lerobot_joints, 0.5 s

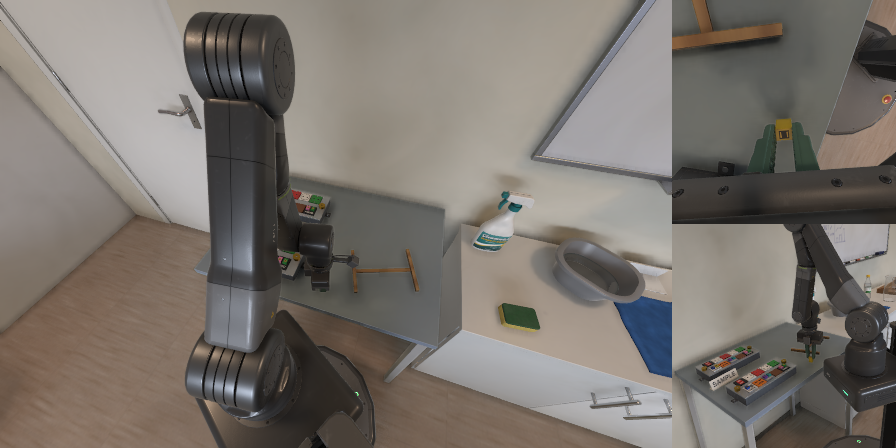R joints 54 43 127 -3 11 -97, 163 -262 44, -1 0 -100, -72 69 1, 16. Torso joints 480. Base. Head -43 50. Camera -114 -55 737, 47 -44 -76, -69 -73 0
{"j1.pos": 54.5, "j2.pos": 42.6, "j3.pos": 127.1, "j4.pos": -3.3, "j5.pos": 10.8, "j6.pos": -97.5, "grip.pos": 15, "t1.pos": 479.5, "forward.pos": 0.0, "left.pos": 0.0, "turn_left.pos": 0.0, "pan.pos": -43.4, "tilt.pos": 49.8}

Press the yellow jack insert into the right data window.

{"j1.pos": 36.2, "j2.pos": 32.4, "j3.pos": 122.8, "j4.pos": -2.3, "j5.pos": 27.1, "j6.pos": -75.3, "grip.pos": 7, "t1.pos": 479.4, "forward.pos": -0.1, "left.pos": 0.0, "turn_left.pos": 0.0, "pan.pos": -43.3, "tilt.pos": 49.8}
